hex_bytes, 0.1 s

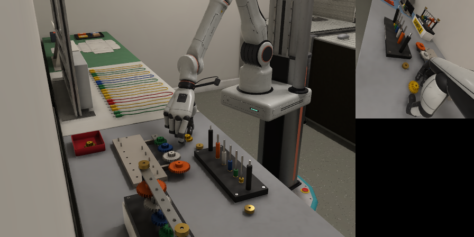R 13 649 1278, 0 100 1, -33 1 -94, 31, tips 22 30 159, 23 102 159, 9 62 106, -14 57 94, -30 56 84. Base. Camera 1452, -1 40 92, 100 3 0

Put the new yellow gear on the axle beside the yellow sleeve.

8037FD8078008047E1C6480C7FF7FE800800800800800800800800800800800800800800800
